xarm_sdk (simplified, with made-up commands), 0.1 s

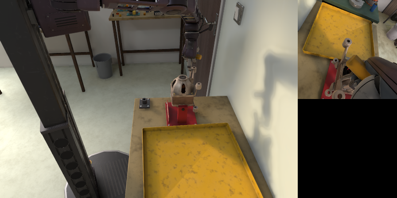R 554 -75 272, 35 16 -92, -66 -66 -36, 55, tips 11 -11 103, 18 35 55, 3 80 105, -7 30 52, -16 27 51. Base. Camera 53 -822 767, 26 74 -62, 93 -36 -4
arm.set_servo_cartesian([554.4, -74.7, 272.1, -158.7, -7.3, -47.8])
arm.set_gripper_position(584)
arm.move_thumb(11.4, -10.5, 103.0)
arm.move_index(18.0, 34.6, 54.8)
arm.move_middle(3.4, 80.3, 105.4)
arm.move_ring(-7.5, 29.6, 51.6)
arm.move_little(-16.3, 27.2, 50.6)
base.move(0.0, 0.0, 0.0)

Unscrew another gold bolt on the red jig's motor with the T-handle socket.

arm.set_servo_cartesian([554.1, -74.3, 276.0, -158.7, -7.2, -48.0])
arm.set_gripper_position(598)
arm.move_thumb(11.5, -10.3, 102.7)
arm.move_index(18.3, 37.1, 51.8)
arm.move_middle(4.1, 80.5, 105.4)
arm.move_ring(-7.4, 32.6, 49.4)
arm.move_little(-15.2, 27.3, 49.8)
base.move(0.0, 0.2, 0.0)
